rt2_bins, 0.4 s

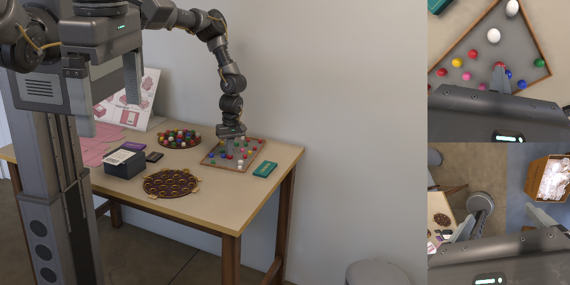R 411 -483 591, 0 0 -100, 0 -100 0, 110. L 304 543 33, 0 0 -100, -82 -57 0, 0. Base. Camera 687 -928 779, -27 87 -42, 96 30 0

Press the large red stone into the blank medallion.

0 128 128 128 128 128 128 0 129 128 142 128 129 142 172 128 128 128
